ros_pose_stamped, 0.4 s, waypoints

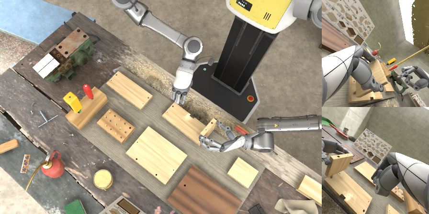R 544 -30 980, 29 17 -94, 92 24 33, 0, tips 23 48 87, 19 51 134, 6 48 81, -11 43 71. L 559 128 939, -5 -100 0, -100 5 0, 85, tips 10 -1 134, 24 -103 137, 7 -101 135, -11 -101 131. Base. Camera 999 182 2055, -33 -23 -92, -61 79 2
right_pose: {position: {x: 0.5436, y: -0.0300, z: 0.9799}, orientation: {x: 0.598, y: 0.783, z: 0.158, w: 0.065}}
right_gripper: {position: 0.0000}
right_thumb: {thumb_x: 0.0225, thumb_y: 0.0477, thumb_z: 0.0866}
right_index: {index_x: 0.0187, index_y: 0.0507, index_z: 0.1342}
right_middle: {middle_x: 0.0062, middle_y: 0.0475, middle_z: 0.0805}
right_ring: {ring_x: -0.0106, ring_y: 0.0434, ring_z: 0.0715}
left_pose: {position: {x: 0.5589, y: 0.1285, z: 0.9391}, orientation: {x: 0.488, y: -0.513, z: 0.485, w: 0.513}}
left_gripper: {position: 0.0848}
left_thumb: {thumb_x: 0.0105, thumb_y: -0.0011, thumb_z: 0.1340}
left_index: {index_x: 0.0242, index_y: -0.1033, index_z: 0.1373}
left_middle: {middle_x: 0.0067, middle_y: -0.1011, middle_z: 0.1355}
left_ring: {ring_x: -0.0113, ring_y: -0.1015, ring_z: 0.1312}
base: {forward: 0.0000, left: 0.0000, turn_left: 0.000}

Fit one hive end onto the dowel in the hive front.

right_pose: {position: {x: 0.5433, y: -0.0303, z: 0.9799}, orientation: {x: 0.598, y: 0.783, z: 0.158, w: 0.065}}
right_thumb: {thumb_x: 0.0227, thumb_y: 0.0477, thumb_z: 0.0865}
right_index: {index_x: 0.0183, index_y: 0.0522, index_z: 0.1349}
right_middle: {middle_x: 0.0062, middle_y: 0.0475, middle_z: 0.0804}
right_ring: {ring_x: -0.0106, ring_y: 0.0434, ring_z: 0.0714}
left_pose: {position: {x: 0.5589, y: 0.1285, z: 0.9371}, orientation: {x: 0.485, y: -0.507, z: 0.490, w: 0.517}}
left_gripper: {position: 0.0710}
left_thumb: {thumb_x: 0.0135, thumb_y: -0.0520, thumb_z: 0.1261}
left_index: {index_x: 0.0236, index_y: -0.0842, index_z: 0.1393}
left_middle: {middle_x: 0.0059, middle_y: -0.0856, middle_z: 0.1335}
left_ring: {ring_x: -0.0111, ring_y: -0.0948, ring_z: 0.1315}
base: {forward: 0.0001, left: 0.0008, turn_left: 0.000}
